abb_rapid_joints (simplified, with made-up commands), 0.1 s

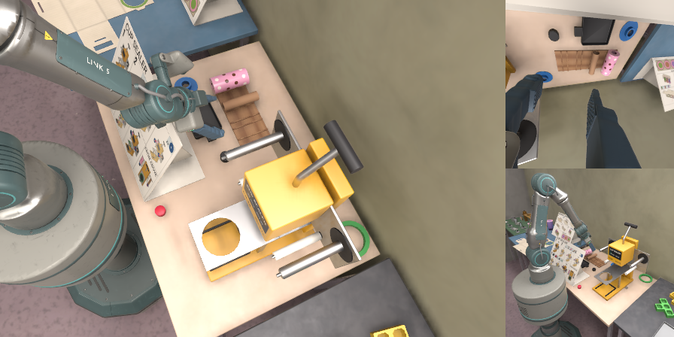R joints 17 9 141 -76 -23 90, 494 -48 1035, 62 20 -76, 26 86 44, 72. Torso joints 210. Base. Camera 265 -456 1763, 27 26 -93, 80 -59 7
MoveAbsJ [17.3,9.3,141.2,-76.2,-22.6,89.6], v10, fine, tool0;
g_MoveTo 72.1;
Set_torso [210.0];
Set_base [0.0,0.0,0.0];

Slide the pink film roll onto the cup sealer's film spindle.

MoveAbsJ [6.3,12.9,135.7,-61.7,-11.4,82.2], v600, fine, tool0;
